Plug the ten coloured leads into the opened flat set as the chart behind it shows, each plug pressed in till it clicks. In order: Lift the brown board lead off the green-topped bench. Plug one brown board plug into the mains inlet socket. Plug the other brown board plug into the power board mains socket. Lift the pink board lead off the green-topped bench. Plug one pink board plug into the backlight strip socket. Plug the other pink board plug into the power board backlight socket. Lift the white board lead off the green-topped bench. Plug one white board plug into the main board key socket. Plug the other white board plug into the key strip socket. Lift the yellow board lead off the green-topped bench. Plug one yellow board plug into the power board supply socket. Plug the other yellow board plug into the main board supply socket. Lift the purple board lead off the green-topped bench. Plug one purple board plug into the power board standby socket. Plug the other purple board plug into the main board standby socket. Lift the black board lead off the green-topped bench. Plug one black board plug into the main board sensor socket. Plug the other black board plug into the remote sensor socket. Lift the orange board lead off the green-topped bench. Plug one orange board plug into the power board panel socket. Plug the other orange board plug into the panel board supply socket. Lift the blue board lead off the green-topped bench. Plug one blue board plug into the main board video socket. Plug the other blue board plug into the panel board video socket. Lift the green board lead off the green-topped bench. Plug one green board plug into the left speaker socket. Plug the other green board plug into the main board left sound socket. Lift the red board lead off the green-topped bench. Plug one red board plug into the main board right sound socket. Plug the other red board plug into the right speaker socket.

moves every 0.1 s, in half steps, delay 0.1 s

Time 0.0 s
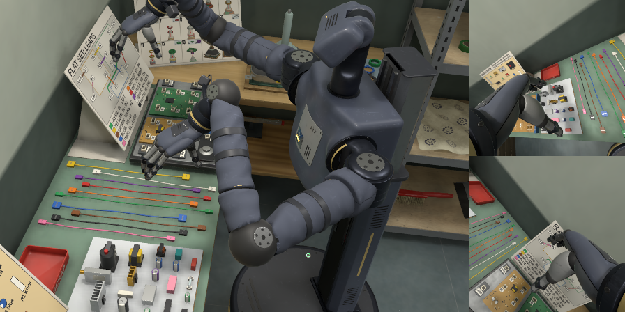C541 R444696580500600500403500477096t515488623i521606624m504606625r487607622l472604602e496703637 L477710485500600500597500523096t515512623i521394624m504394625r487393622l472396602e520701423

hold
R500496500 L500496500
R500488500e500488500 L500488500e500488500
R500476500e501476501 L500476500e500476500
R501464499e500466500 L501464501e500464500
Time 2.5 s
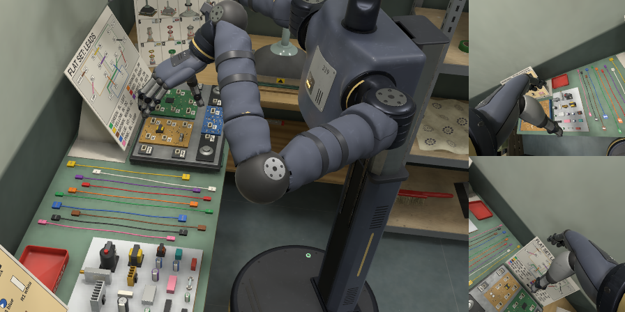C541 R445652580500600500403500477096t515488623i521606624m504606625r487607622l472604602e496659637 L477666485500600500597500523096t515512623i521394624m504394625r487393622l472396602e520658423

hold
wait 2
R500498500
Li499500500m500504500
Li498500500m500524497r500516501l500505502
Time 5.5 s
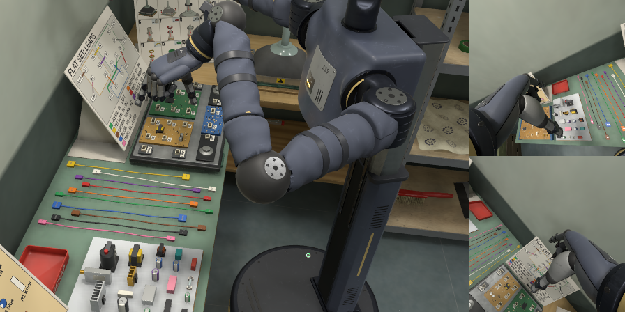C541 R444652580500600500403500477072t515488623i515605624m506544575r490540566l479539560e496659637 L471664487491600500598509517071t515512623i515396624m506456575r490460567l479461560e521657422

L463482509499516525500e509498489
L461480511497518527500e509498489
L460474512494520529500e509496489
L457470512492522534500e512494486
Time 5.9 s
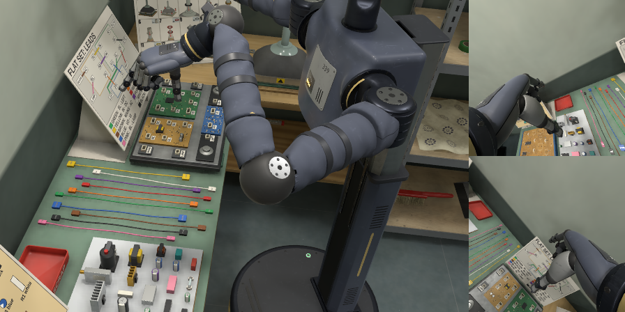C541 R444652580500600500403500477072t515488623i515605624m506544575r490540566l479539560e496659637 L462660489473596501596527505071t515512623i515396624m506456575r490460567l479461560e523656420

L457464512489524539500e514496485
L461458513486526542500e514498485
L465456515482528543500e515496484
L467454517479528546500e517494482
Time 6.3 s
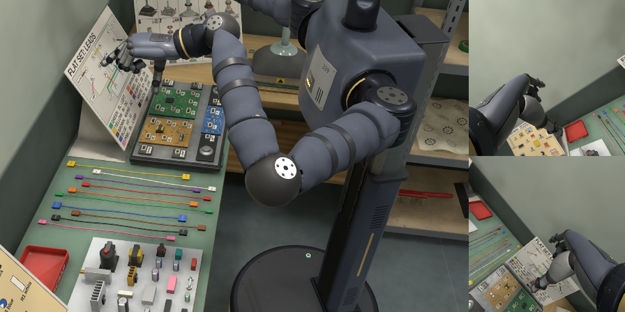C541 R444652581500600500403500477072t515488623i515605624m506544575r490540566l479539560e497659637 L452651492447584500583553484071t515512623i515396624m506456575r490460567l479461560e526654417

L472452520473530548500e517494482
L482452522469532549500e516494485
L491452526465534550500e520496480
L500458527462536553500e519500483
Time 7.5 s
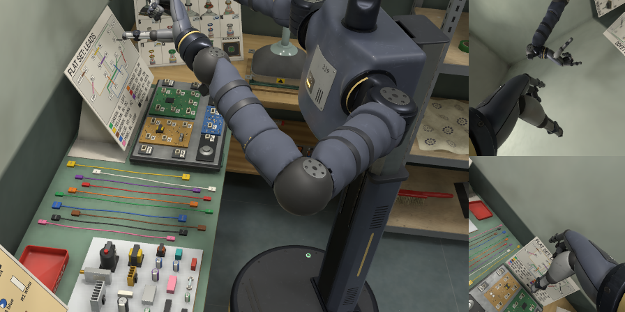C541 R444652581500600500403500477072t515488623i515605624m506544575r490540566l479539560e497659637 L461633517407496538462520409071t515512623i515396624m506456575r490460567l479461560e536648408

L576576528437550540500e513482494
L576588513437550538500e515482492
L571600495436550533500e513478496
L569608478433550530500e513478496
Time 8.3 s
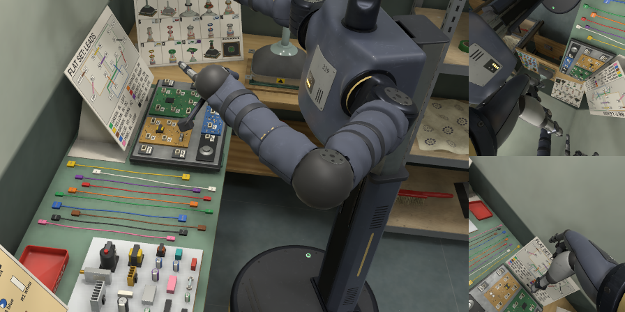C541 R444652581500600500403500477072t515488623i515605624m506544575r490540566l479539560e496659637 L494677514459525588432427489071t515512623i515396624m506456575r490460567l479461560e542641406

L535592401431544516500e506488500
L528578394433542512500e506486500
L521562392436538509500e504486502
L516548392439534507500e504486502
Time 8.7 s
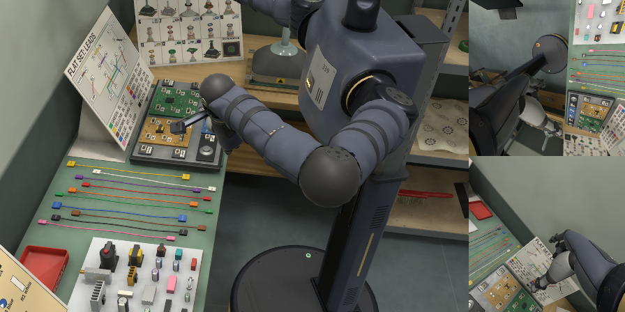C541 R444652580500600500403500477072t515488623i515605624m506544575r490540566l479539560e496659637 L502698492482563576448429547071t515512623i515396624m506456575r490460567l479461560e544639405

L512534393439528504500e501490501
L510522397443524503500e501490504
L507510405449522500500e503488503
L505502412453518499500e501490504
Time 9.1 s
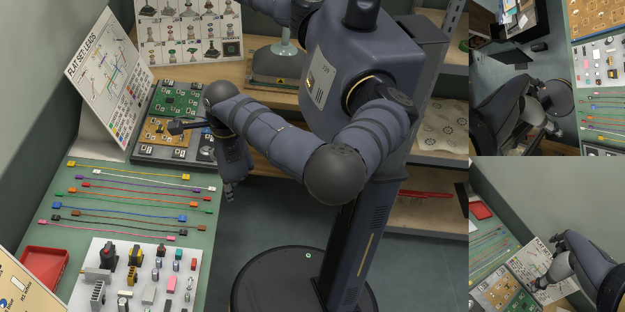C541 R444652581500600500403500477072t515488623i515605624m506544575r490540566l479539560e496659637 L505705467493589546463455582071t515512623i515396624m506456575r490460567l479461560e546637405

L504496424458514498500e501494501
L505490434460512498500e500492503
L503488444466510498500e500494503
L502488455472508498500e500496500
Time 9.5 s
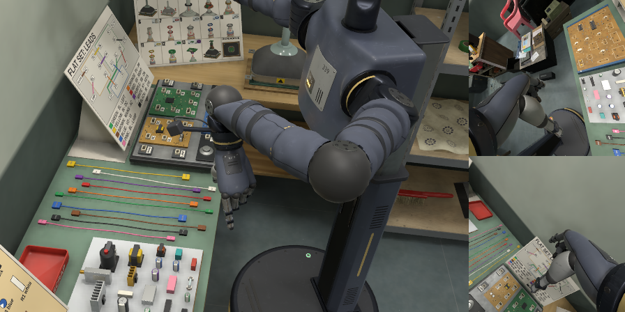C541 R444652580500600500403500477072t515488623i515605624m506544575r490540566l479539560e496659637 L506704450498599517473483595071t515512623i515396624m506456575r490460567l479461560e547636405

L502488463477504499500
L502490472483502499500
L501494480487502498500
L501496489493502498500
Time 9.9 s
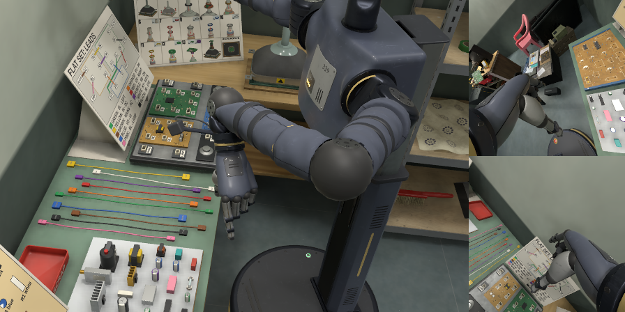C541 R444652580500600500403500477072t515488623i515605624m506544575r490540566l479539560e496659637 L507702442500600502476498597071t515512623i515396624m506456575r490460567l479461560e547635405

hold
hold
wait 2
R502500496497500500500
R502502490495500497500
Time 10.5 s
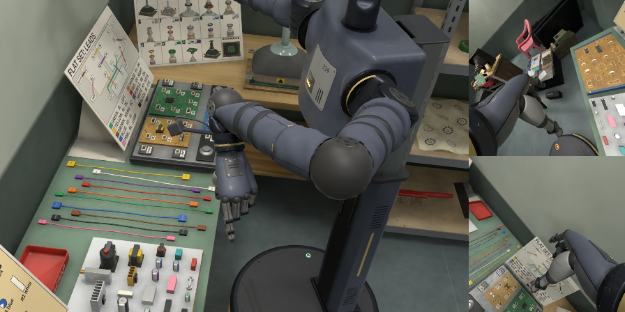C541 R445652580500600499403500477072t515488623i515605624m506544575r490540566l479539560e497659637 L507702441500600500477500597071t515512623i515396624m506456575r490460567l479461560e547635405

R504506483490500495500
R507510475483500493500
R512512468478500490500e504506504
R513512461472500487500e505506506
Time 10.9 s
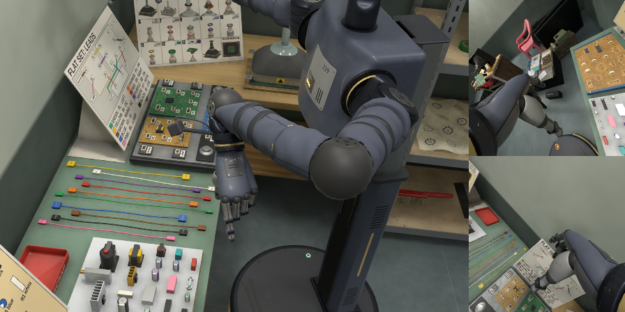C541 R446654575505599488403502476072t515488623i515605624m506544575r490540566l479539560e497660637 L506702441500600500477500597071t515512623i515396624m506456575r490460567l479461560e547635405

R518510454467500484500e507510507
R524510449462502478500e508512509
R530506444456504472500e508518509
R534502440454506466500e507516507
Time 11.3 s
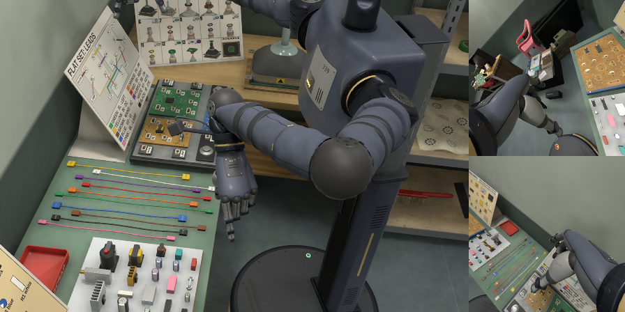C541 R452656562520590461404511476072t515488623i515605624m506544575r490540566l479539560e498663639 L507702441500600500477500597071t515512623i515396624m506456575r490460567l479461560e547635405

R537494440450506459500e507520505
R541484441446508452500e509520508
R546478443444510443500e514520512
R545468449443512433500e514520512
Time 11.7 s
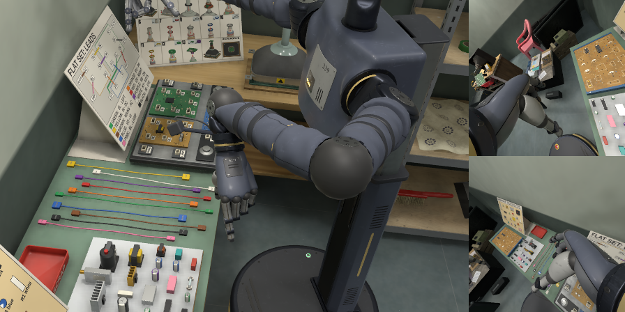C541 R462652548543556429410535473072t515488623i515605624m506544575r490540566l479539560e500667640 L507702441500600500477500597071t515512623i515396624m506456575r490460567l479461560e547635405

R541456455442514423500e512524508
R533448465444514413500e514524509
R521440476444512405500e516520512
R508436488446512398500e518518514
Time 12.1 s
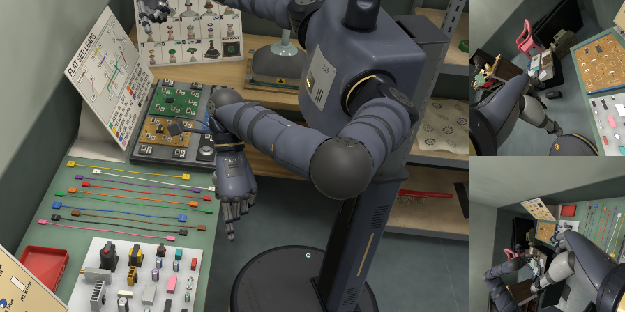C541 R469638539549490414441569459072t515488623i515605624m506544575r490540566l479539560e503672643 L507702441500600500477500597071t515512623i515396624m506456575r490460567l479461560e547635405

R494436500447510389500e519522512
R477442510449506380500e519522512
R459452518452502374500
R444464515453500373500
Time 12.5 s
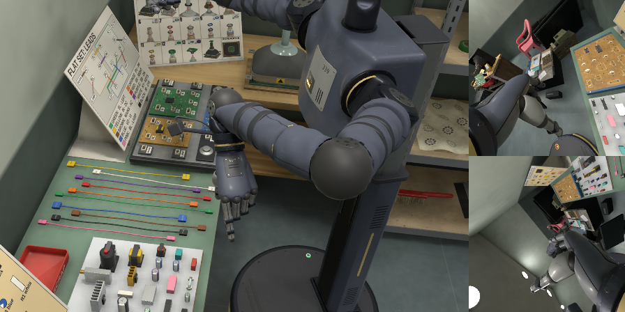C541 R463623541506431428506573432072t515488623i515605624m506544575r490540566l479539560e507676645 L507702441500600500477500597071t515512623i515396624m506456575r490460567l479461560e547635405

R437480505454498374500
R437496492457494377500
R442510480460492380500
R451520466461488382500
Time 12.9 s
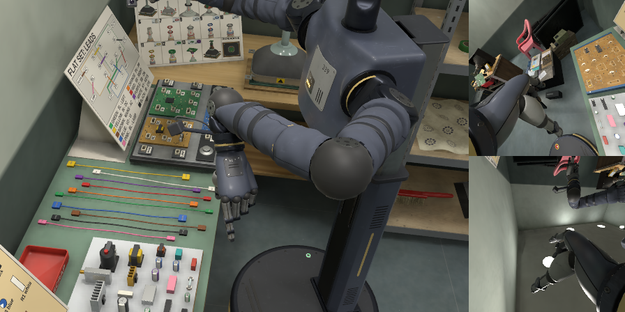C541 R447621541441437449554516417072t515488623i515605624m506544575r490540566l479539560e506679644 L507702441500600500477500597071t515512623i515396624m506456575r490460567l479461560e547635405

R464530457462486383500
R476540449464486388500
R486554445468488389500
R497566446472490391500e477494478
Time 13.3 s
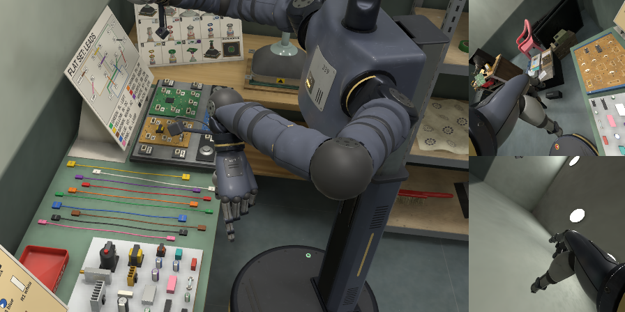C541 R439632531413490452545447428072t515488623i515605624m506544575r490540566l479539560e501680638 L507702441500600500477500597071t515512623i515396624m506456575r490460567l479461560e547635405

R509574447476494395500e477488478
R520578450477498400500e477492475
R528584456481500401500e479492476
R535586461485506406500e479492476
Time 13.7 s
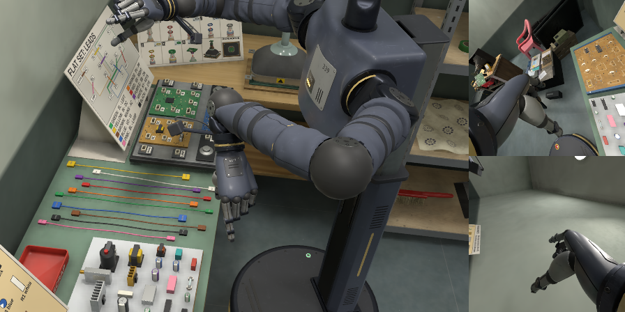C541 R443652520429546447493420441072t515488623i515605624m506544575r490540566l479539560e496678633 L507702441500600500477500597071t515512623i515396624m506456575r490460567l479461560e547635405

R541584468491510412500e480488478
R548582476495514419500e481486479
R550580484497518425500e483486481
R551574491501520432500e484488482
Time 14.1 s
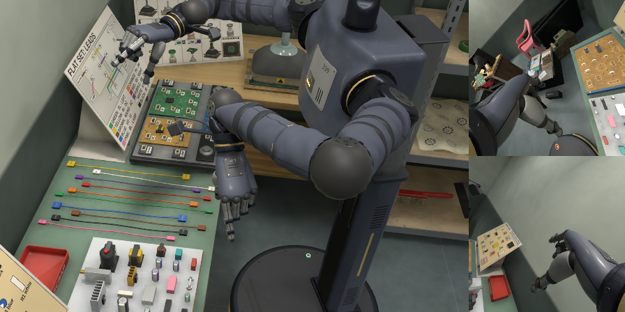C541 R455671514463577448441438449072t515488623i515605624m506544575r490540566l479539560e492676628 L507702441500600500477500597071t515512623i515396624m506456575r490460567l479461560e547635405

R550568498505520439500e485488481
R549562504509522447500e485488484
R546556510510522454500e487488479
R543548512511520461500e489492485
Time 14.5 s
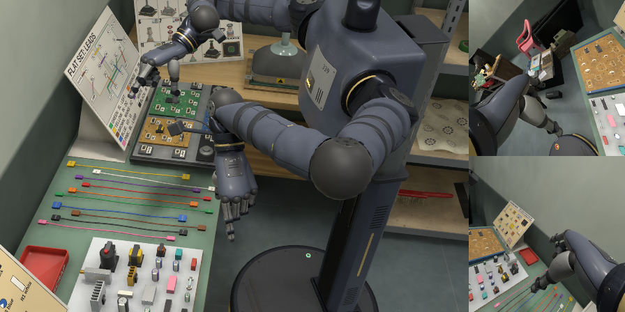C541 R466686515490589456414470460072t515488623i515605624m506544575r490540566l479539560e489674625 L507702441500600500477500597071t515512623i515396624m506456575r490460567l479461560e547635405

R537542515510520467500e491490484
R533534516511518474500e491490484
R529530514511516479500e492492491
R522524513509514484500e493492493
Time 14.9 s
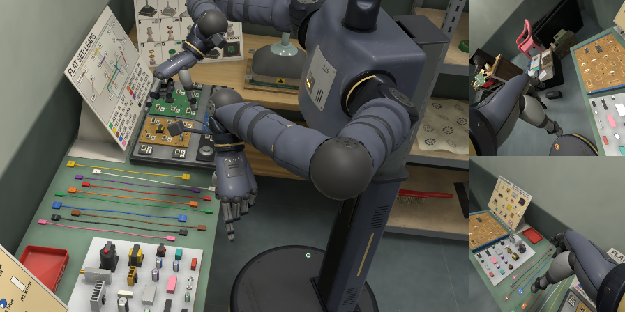C541 R474694519503593463405492471072t515488623i515605624m506544575r490540566l479539560e487672622 L507702441500600500477500597071t515512623i515396624m506456575r490460567l479461560e547635405

R518516511508510488500
R512510508505506490500
R507506505503504495500
hold
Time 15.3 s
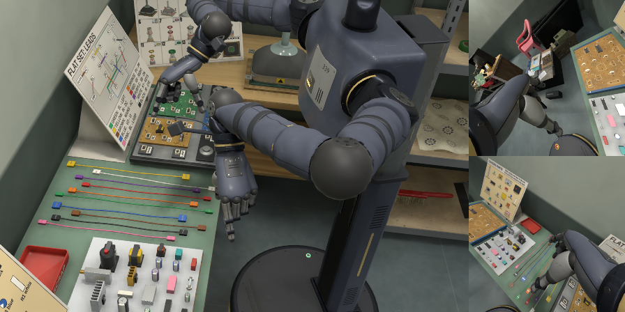C541 R477697521508594466403500477072t515488623i515605624m506544575r490540566l479539560e487672621 L507702441500600500477500597071t515512623i515396624m506456575r490460567l479461560e547635405

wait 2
B500500501
B500500506
B500500514
B500500524
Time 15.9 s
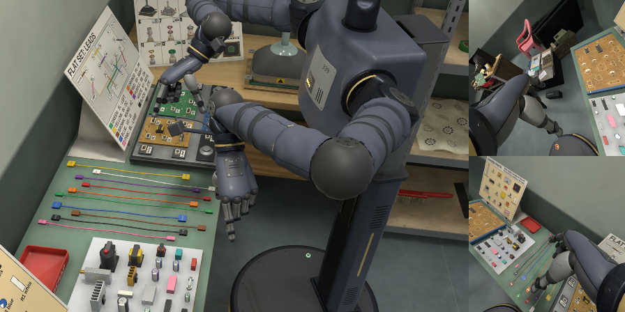C541 R477697520508594467403500476072t515488623i515605624m506544575r490540566l479539560e485672619 L507702440500600500476500597071t515512623i515396624m506456575r490460567l479461560e549635404

L503500497 B500500534
B500500543
R502500496 L503500497 B500500551
B500500558
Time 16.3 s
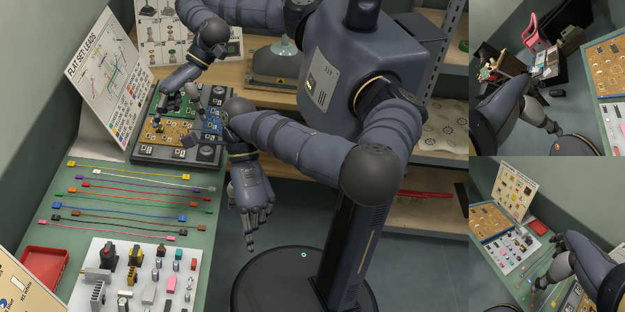C541 R479697507512594468406500465072t515488623i515605624m506544575r490540566l479539560e475672605 L518702431500600500465500594071t515512623i515396624m506456575r490460567l479461560e566635400

B500500565
B500500570
B500500574
L503500500 B500500577
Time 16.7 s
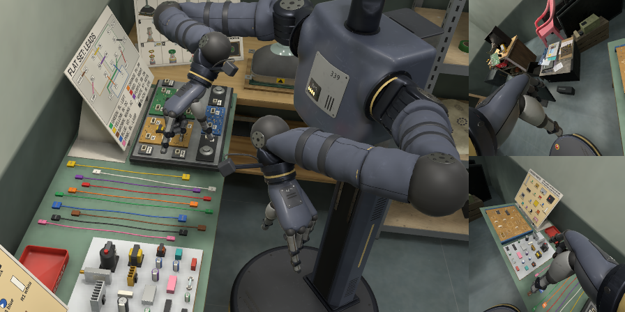C541 R487697485518594471415500447072t515488623i515605624m506544575r490540566l479539560e463672580 L540702419500600500447500585071t515512623i515396624m506456575r490460567l479461560e594635398

B500500580
B500500581
B500500581
B500500580
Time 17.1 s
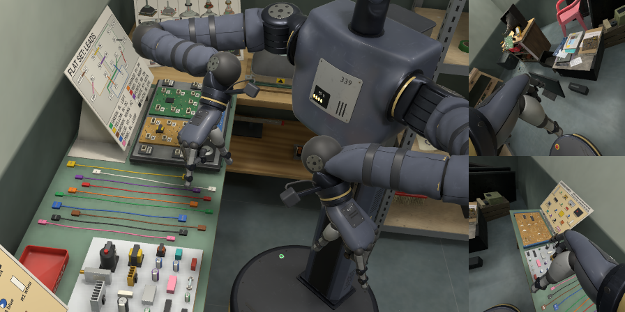C541 R501697462525594476430500428072t515488623i515605624m506544575r490540566l479539560e455672548 L569702411500600500428500570071t515512623i515396624m506456575r490460567l479461560e627635403

B500500577
B500500573
B500500568
B500500563
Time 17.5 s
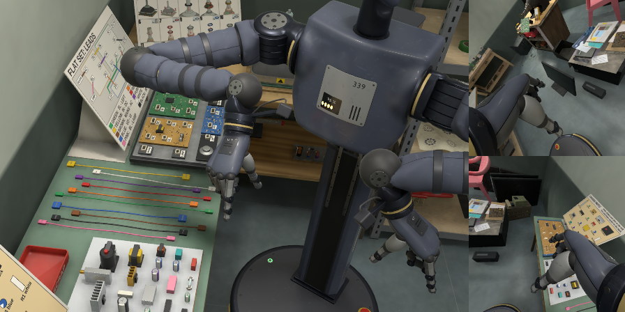C541 R520697444529594483449500414072t515488623i515605624m506544575r490540566l479539560e455672517 L598702409500600500414500551071t515512623i515396624m506456575r490460567l479461560e655635415

B500500556
B500500548
L497500500 B500500539
B500500531
